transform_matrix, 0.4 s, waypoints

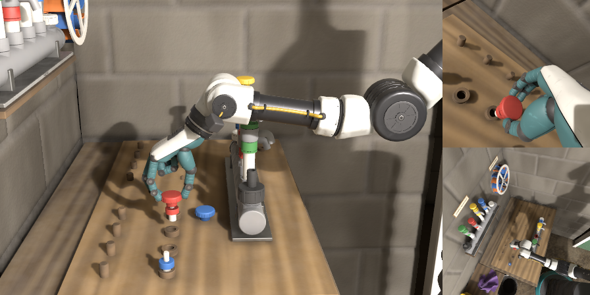R 632 -254 102, 0 0 -100, 100 0 0, 35, tips 15 21 124, 24 71 125, 6 71 125, -10 41 58, -21 40 53. Base. Camera 562 765 552, -3 -94 -33, -100 3 0
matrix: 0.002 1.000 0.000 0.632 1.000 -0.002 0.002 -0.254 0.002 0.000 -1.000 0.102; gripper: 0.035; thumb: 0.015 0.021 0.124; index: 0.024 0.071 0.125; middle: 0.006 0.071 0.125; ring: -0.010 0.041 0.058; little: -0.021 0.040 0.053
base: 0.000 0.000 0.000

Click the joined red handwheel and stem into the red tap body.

matrix: -0.031 1.000 -0.003 0.592 1.000 0.031 -0.001 -0.303 0.000 -0.003 -1.000 0.170; gripper: 0.020; thumb: 0.016 0.038 0.120; index: 0.023 0.062 0.123; middle: 0.006 0.062 0.123; ring: -0.010 0.042 0.057; little: -0.021 0.041 0.052
